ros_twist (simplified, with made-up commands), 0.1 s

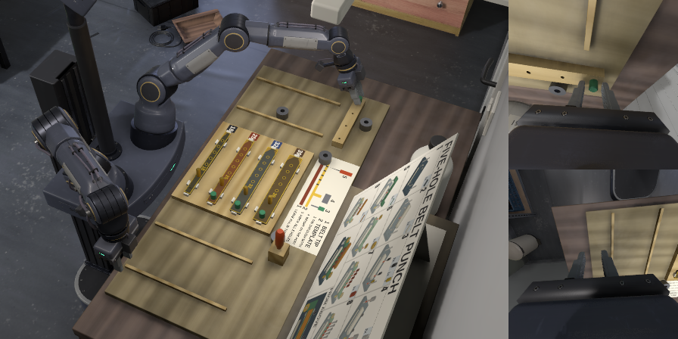R 385 -480 196, 0 0 -100, 0 100 0, 30. L 678 433 64, 41 4 -91, -9 100 0, 31. Base. Camera 1013 -1100 1524, -27 58 -77, 91 42 1

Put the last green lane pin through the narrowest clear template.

right_twist: {linear: {x: 0.000, y: 0.000, z: 0.000}, angular: {x: 0.00, y: 0.00, z: 0.00}}
right_gripper: {position: 0.030}
left_twist: {linear: {x: 0.000, y: 0.000, z: 0.000}, angular: {x: 0.00, y: 0.00, z: 0.00}}
left_gripper: {position: 0.011}
cmd_vel: {linear: {x: 0.000, y: 0.000}, angular: {z: 0.00}}
